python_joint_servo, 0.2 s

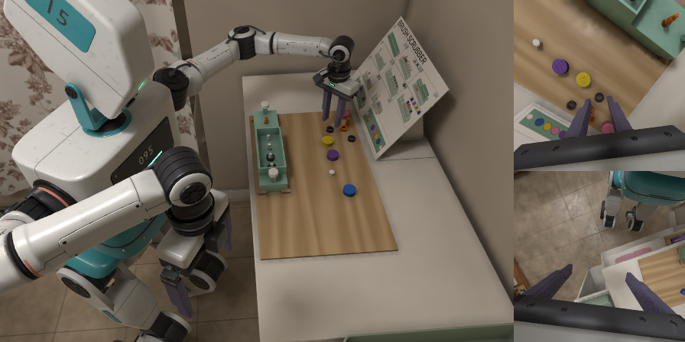R joints 142 37 -113 98 -49 96 -126, 400 -184 284, 0 0 -100, 0 100 0, 128. L joints 72 81 -66 79 -94 96 -112, 411 578 54, 0 0 -100, -94 34 0, 38. Torso joints 273. Base. Camera 641 -458 926, -30 61 -73, 91 42 -2
right.servo_j([2.484, 0.654, -1.978, 1.706, -0.858, 1.683, -2.197])
right.gripper.move(0.128)
left.servo_j([1.264, 1.419, -1.160, 1.384, -1.634, 1.670, -1.960])
left.gripper.move(0.038)
torso.move(0.273)
base.move(0.000, 0.000, 0.000)

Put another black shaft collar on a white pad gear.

left.servo_j([1.261, 1.420, -1.161, 1.390, -1.637, 1.663, -1.954])
